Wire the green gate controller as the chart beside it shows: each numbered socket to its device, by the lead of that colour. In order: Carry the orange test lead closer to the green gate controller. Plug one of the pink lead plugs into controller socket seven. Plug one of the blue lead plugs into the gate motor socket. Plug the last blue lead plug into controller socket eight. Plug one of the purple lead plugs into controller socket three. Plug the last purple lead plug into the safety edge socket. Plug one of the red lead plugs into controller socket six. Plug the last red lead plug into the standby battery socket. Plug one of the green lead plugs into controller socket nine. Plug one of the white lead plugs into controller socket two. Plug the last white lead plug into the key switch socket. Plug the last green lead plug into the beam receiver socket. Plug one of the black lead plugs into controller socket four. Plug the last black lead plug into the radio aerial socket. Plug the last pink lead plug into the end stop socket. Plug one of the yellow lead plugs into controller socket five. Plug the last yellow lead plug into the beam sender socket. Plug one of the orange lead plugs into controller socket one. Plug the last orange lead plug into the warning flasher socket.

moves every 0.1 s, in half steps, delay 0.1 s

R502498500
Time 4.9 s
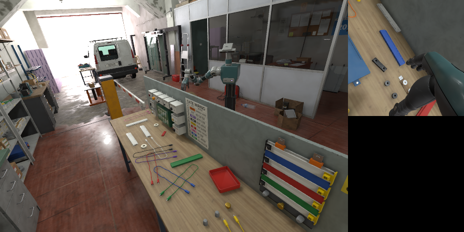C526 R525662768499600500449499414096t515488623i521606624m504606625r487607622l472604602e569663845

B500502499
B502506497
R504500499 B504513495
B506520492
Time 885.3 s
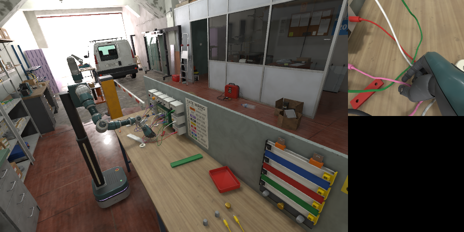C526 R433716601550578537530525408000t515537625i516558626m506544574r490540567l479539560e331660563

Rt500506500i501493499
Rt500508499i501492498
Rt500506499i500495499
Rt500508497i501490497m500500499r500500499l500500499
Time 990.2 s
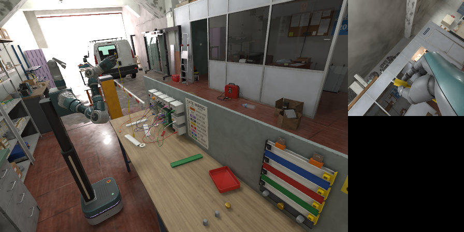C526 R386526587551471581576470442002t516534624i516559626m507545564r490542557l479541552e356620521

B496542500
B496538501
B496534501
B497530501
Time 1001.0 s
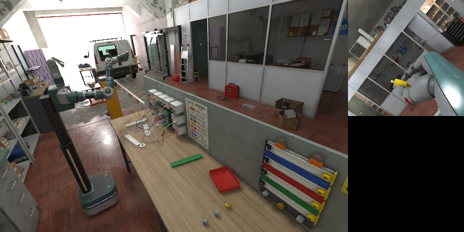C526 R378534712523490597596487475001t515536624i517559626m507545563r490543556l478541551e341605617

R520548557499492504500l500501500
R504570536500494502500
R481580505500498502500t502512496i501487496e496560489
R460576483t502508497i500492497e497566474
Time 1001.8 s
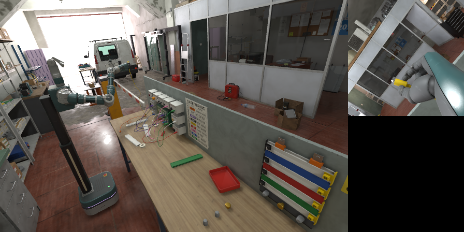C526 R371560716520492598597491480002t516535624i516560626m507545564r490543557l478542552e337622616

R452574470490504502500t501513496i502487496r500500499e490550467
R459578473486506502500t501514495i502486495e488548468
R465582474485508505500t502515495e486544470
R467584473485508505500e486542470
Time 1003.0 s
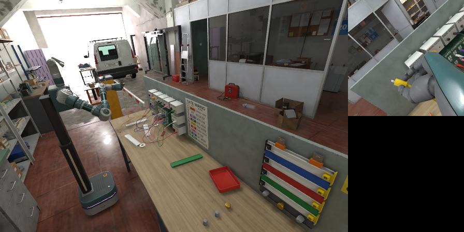C526 R352611694534526590594493466001t516536624i516559626m507545563r490543556l478542551e328648595

R479572451482512511500e483524462
R477574451482510511500e481522463
R479574451482510511500e481522463
R481574451482512511500t501512496i502487496e481522463
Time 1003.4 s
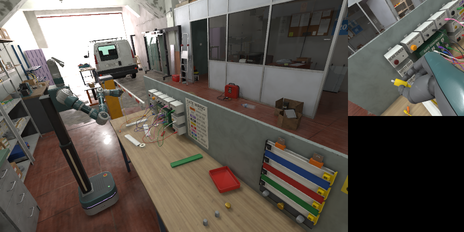C526 R349627683539540583591496459001t515536624i516559626m507545563r490543556l478542551e325653587

R483572450484514511500t501510497i502489497e479520463
R487570448486514513500t501509497i502490497e476518460
R496566442491518516500t501507498i501491497e476518456
R505564436495522517500t501506499i501493498m500500501e475516450
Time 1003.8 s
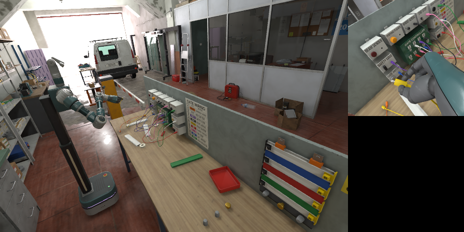C526 R346643671542552574587499451001t515536624i516560626m507545563r490543556l478542551e320657579

R512560433499524518500t501506498r500500501l500499501e474512448
R518556430504524520500m500500502e474510446
R520554429505526519500e474508446
R520552429505528519500e473506450
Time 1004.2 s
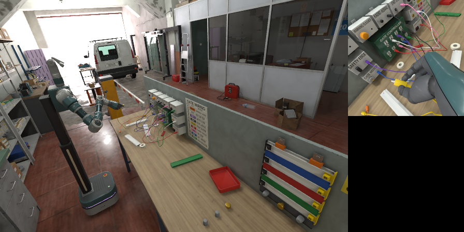C526 R350656657547558567577511437002t516535624i516560626m507545564r490543557l478541552e315660569

R519548436503526518500e475502454
R516544444503522516500e478500459
R513532457502516512500
R507522470501512508500
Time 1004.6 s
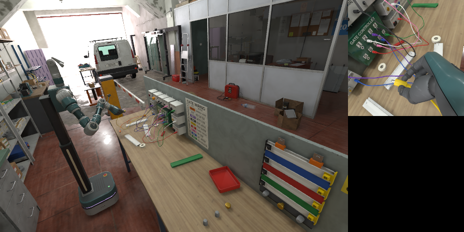C526 R355666643550562560563522425002t516535624i516560626m507545565r490543557l478541552e309661559

R501510486501506504500
hold
hold
R500520512496500501500t501507498i501492498r500499501l501500501
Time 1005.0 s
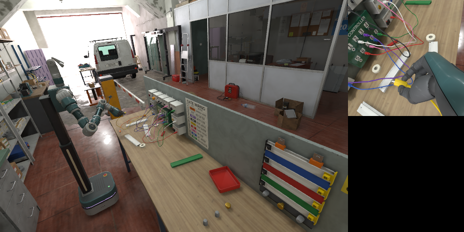C526 R356668640551563559559524423002t516535624i516560626m507545565r490543557l478541552e308661556

R505542526490502502500l501500500
R509562537486502502500t500508498i501491497r500500499e501516538
R512572545486502500500m500500499e502516546
R514580546484502501500e499516551
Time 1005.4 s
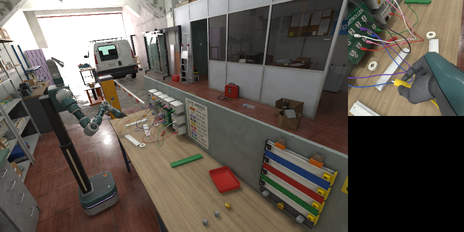C526 R358678646551568554558519421002t516535624i516559626m507545565r490542557l479541552e307663561

R514580546484502503500t501510497i502490497e496516556
R514580544484502503500t501512496i502489496l500501499e496512556
R518582542484502503500t501514496i502487496m500500499r500501499e498510557
R521582537484502503500t501515495i502485495e500506555
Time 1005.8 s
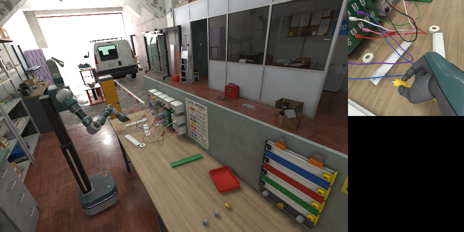C526 R361695655550574545557511418001t516536624i516559626m507545564r490543557l478542551e307667573

R526582534487500504500t502516494i503484494e502504555
R528582530487500504500t502516494i503482493e502502555
R527580528489500504500e500500555
R520566521492500503500e498500545
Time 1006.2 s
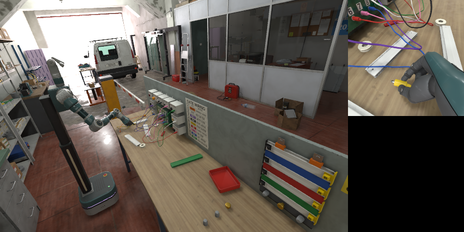C526 R367713661548580536556504417000t516536624i516559626m507545563r490543556l478542551e307668585

R512548512e497500529
R503526504
Rt501514495i502485495
Rt501509497i501491497
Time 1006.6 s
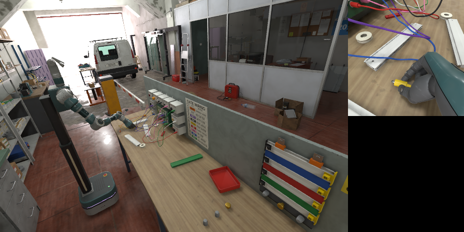C526 R370722664548581535556503417000t516536624i516559626m507545563r490543556l478542551e306668592

Rt501507498i501492498
hold
hold
Rt500506498i501492497
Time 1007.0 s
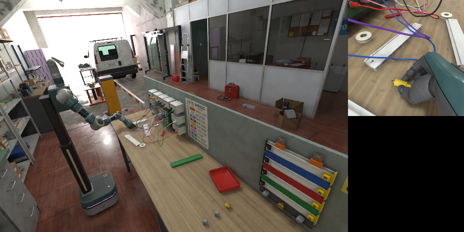C526 R370722663547581535556503417001t516536624i515560626m507545563r490543556l478542551e306668592

Rt500503499i500496499
Rt501500500i500501500
Rt500499500
Rt500498500i500502500
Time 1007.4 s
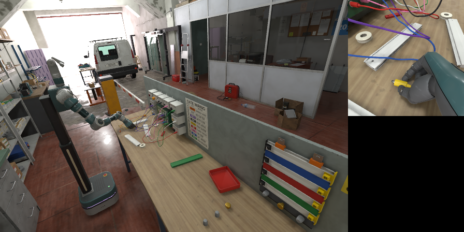C526 R370722663547581535556503417002t516535624i515561626m507545563r490543556l478542551e306668592

Rt500498500i500502500
Rt500496500i499504500
Rt499492500i499507499m500499505r500498503l500498504
Rm500499504r500499503l500499503
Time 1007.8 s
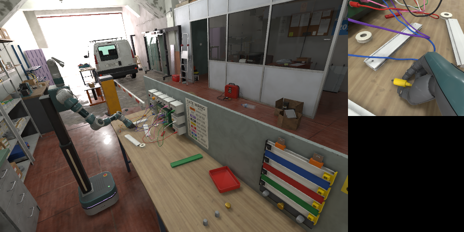C526 R370722663547581535556503417007t516532624i515564626m507545563r490543556l478542551e306668592

Ri500503499m499499508r500498506l501498506
Rr500499503l500500503
Rm499501504l500500503
R498496500i500499500m500500502r500500502l500500502
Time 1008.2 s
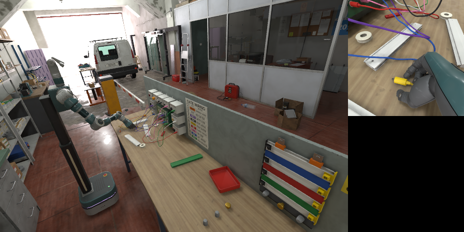C526 R370722663547581535556503417015t515526624i515569625m506543571r490541562l478540557e306668592

Rm500500502
R498496500m500500502r500500502
Rm500500502r500500502l501500501
hold
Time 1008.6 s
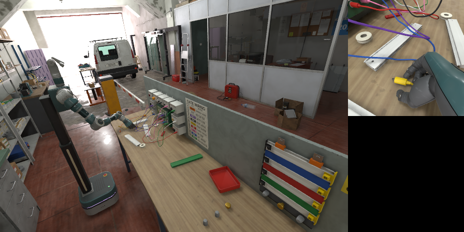C526 R370722663547581535556503417015t515526624i515568625m506543573r490541564l478540558e306668592

Rr500500502l500499501
Rr500499501l500499501
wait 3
R503500495500492498500
R506500491498486498500t500504499i500495499m500501500l500500499
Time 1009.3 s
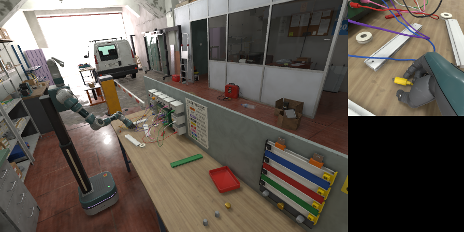C526 R370722663547581535556503417015t515526624i515568625m506543574r490540566l479539560e306668592

R504504491498490498500t500501500i500498500l501500500
R499506496t500504499i500496499
Rt501509498i502491498m500500497r500501498l500501498
Rt500499500i500499500m500500501r499500500l500501500
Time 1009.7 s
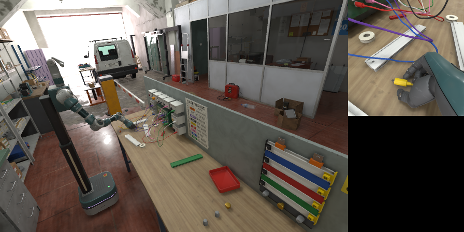C526 R371723662546581537561502421012t515528624i515566625m506544574r490540566l479539560e307668589

Rt500504499i500496499m500500499r500500499l500500499
Rt500495502i499505502m500500502r500500501l500500501
Ri499504501r500500501
Rt500497501l500500501
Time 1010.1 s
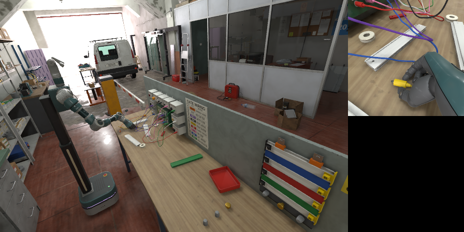C526 R371723662546581537561502421006t515531623i516562624m506544573r490540565l479539559e307668589

R498500500
R498502500
Ri500502500
hold
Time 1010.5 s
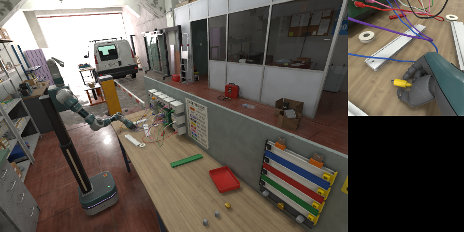C526 R371723662546581537561502421011t515528624i515565625m506544574r490540566l478539560e307668589

hold
Ri499502501
Rt499499500i499503501
Rt500504501i500498501
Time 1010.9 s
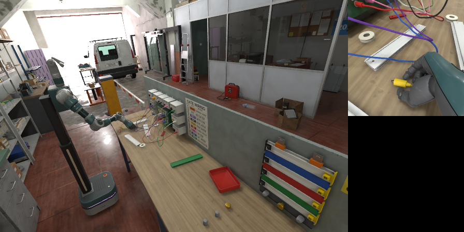C526 R371723662546581537561502421011t516528624i515565625m506544574r490540566l478539560e307668589

Rt500504500i500496500
Rt500505500i500495500
Rt499506500i500494500
Ri501494500
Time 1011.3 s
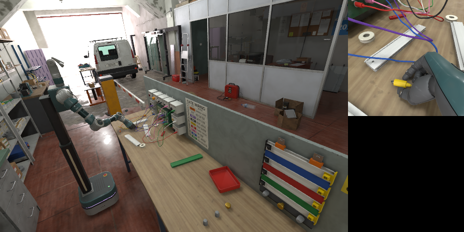C526 R372723662546581537561501421006t515532624i515563626m506544574r490540566l478539560e307668589

Rt500501500i501497500
R496504503t500505498i501493498m500500499r500500499l500500499
Rt500509497i501489496m500500497r500500497l501500497
Rt501513496i502485495
